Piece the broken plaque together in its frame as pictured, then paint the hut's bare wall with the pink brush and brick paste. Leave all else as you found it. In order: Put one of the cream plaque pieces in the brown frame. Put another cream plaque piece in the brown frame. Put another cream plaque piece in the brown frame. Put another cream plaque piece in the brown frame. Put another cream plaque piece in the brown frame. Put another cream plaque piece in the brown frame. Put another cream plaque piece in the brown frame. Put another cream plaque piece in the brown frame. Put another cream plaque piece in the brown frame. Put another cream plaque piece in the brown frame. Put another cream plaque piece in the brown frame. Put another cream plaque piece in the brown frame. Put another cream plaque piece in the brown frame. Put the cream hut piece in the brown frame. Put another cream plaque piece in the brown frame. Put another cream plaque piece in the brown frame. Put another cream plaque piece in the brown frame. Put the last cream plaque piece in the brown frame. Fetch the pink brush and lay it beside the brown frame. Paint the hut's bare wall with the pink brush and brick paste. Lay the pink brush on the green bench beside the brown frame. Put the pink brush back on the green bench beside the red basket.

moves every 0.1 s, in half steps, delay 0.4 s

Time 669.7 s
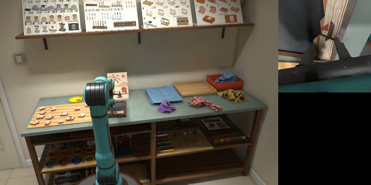C525 R437726637500600500546500411050

R499498497500500500522
hold
hold
hold
R498488499
R494468498500498500500
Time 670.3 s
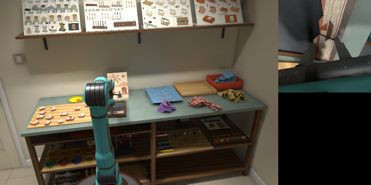C525 R437726636500600500546500411072

R471454497500490500500
R433458499500476500500
R399474501500462500500
R380488500500456500500
R374496499500454500500
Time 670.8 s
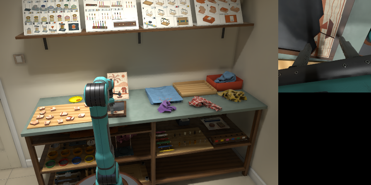C525 R436722636500600500548500412072

R372498498499454502500
R373498500501454503500
R373498500501454503500
R371500499501454503500
R371498499499452502500
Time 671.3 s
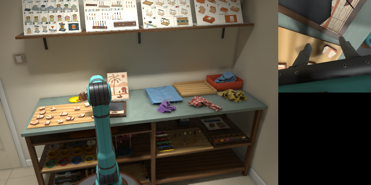C525 R413719636501600500570499429072

R371500499499452502500
R374500499499454502500
R374500499499454502500
R374500499499454502500
R374504499499454502500
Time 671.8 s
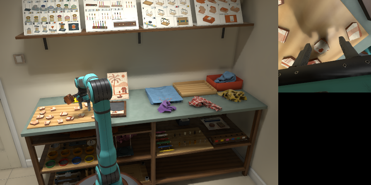C525 R385719636501600500591499459072

R379508499501456503500
R396510499501462503500
R422510499501472503500
R452506500500482500500
hold
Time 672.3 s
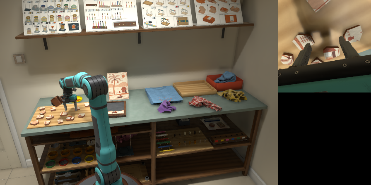C525 R356719636501600500600499493072

R494500498
hold
hold
R499514497
R499530497
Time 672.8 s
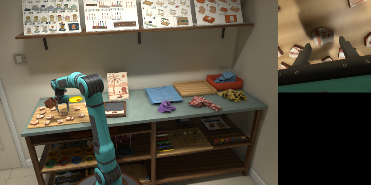C525 R343721636501600500599499510072

R499538497
R499532497
R502518497
hold
hold
hold
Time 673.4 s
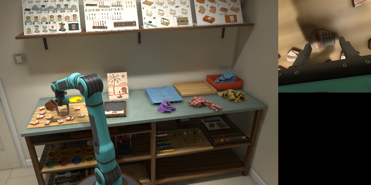C525 R343727636501600500599499510072

R499496497500500500479
hold
hold
hold
R501494498
R501474498502500501493
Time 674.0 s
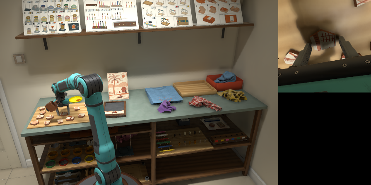C525 R343728636500600500599500510062

R507452500502506501504
R536438504500536500500
R568442509500570500500
R598462511500598500500
R614482512500614500500
R620496514500620500500
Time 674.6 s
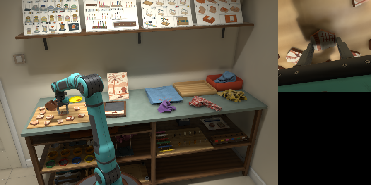C525 R343725636500600500600500510057

R621498517500622500500
R622500515501622498500
R622500515501624498500
R622500515501624498500
R623498516501622498500
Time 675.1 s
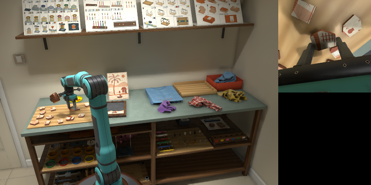C525 R366718640499600499575500434057

R623500516502622497500
R623502516502622497500
R622502515501624496500
R622506515499622497500
R617512515499618497500
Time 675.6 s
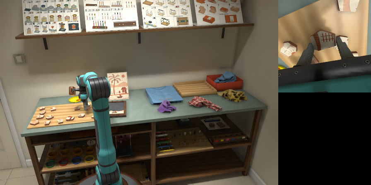C525 R393718644499600499487499401057

R610518515501610498500
R586516511502586497500
R559514508501558496500
R531506504499530497500
hold
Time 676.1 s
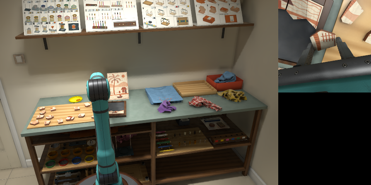C525 R420720648499600499412498453057

hold
R499498497
hold
hold
hold
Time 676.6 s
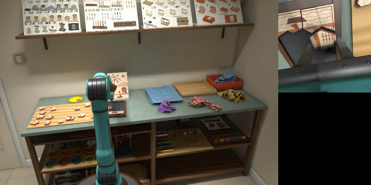C525 R430723650500600500401500487057

R501498498
R501500498
R501504498
R501506498
R499508497
R499508497
R499510497
R501508498
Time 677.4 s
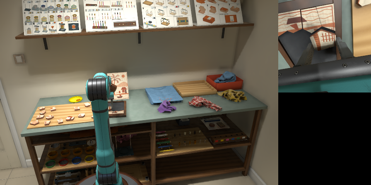C525 R430723650500600500401500487057

R501508498
R501508498
R499506497
R496504492
R495500490
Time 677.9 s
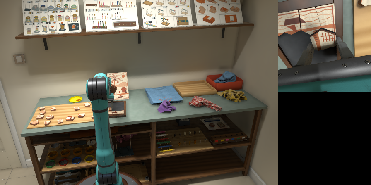C525 R430726650500600499401500487057

hold
hold
hold
R499498497500500500510
R499498497500500500508
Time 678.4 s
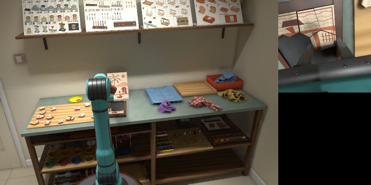C525 R430728649500600500401500487057

hold
hold
R501492498
R497472498
R486452496
R452448490
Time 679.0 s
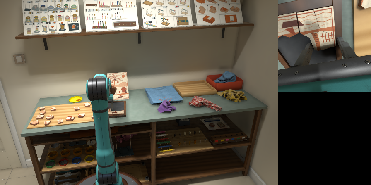C525 R429728649500600500401500487065

R414458485
R386476480
R376490478
R371496478
R371498478501498503500
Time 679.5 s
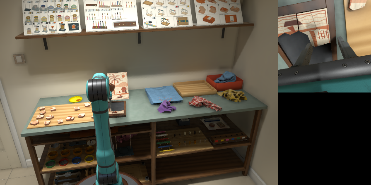C525 R425720648500600500401500487065

R369498477
R371498478
R369498477
R370498479499498502500
R369500477
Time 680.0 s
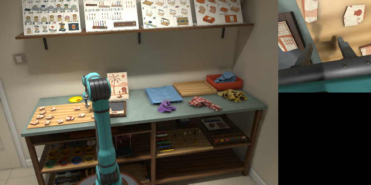C525 R397719643500600500401501486065

R369500477
R369498477
R371498478
R370498479
R370498479
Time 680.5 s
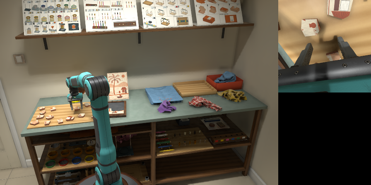C525 R365719638501600500401500485065

R368498478499498502500
R369498477
R369502477
R371504478
R374506480
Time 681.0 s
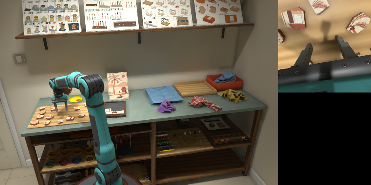C525 R338718634500600500401500485065

R382510480502498501500
R408510483
R437508487
R468502494499500502500
hold
